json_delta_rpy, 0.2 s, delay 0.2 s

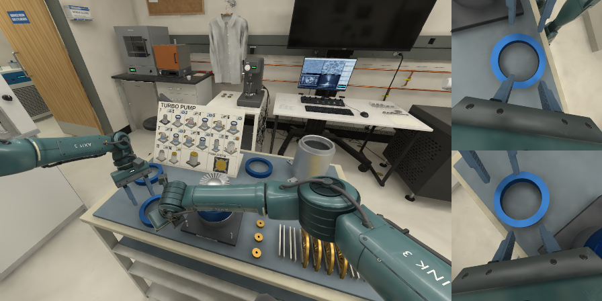R 405 264 55, 27 39 -88, 83 -56 0, 50. L 457 383 70, -24 -34 -91, -82 57 1, 50. Base. Head 11 34. Camera 116 17 548, 81 16 -57, 20 -98 0

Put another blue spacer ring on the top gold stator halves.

{"left": {"position": {"x": 9.3, "y": 3.5, "z": -4.9}, "rotation": {"roll": -0.7, "pitch": 0.4, "yaw": -0.1}}}
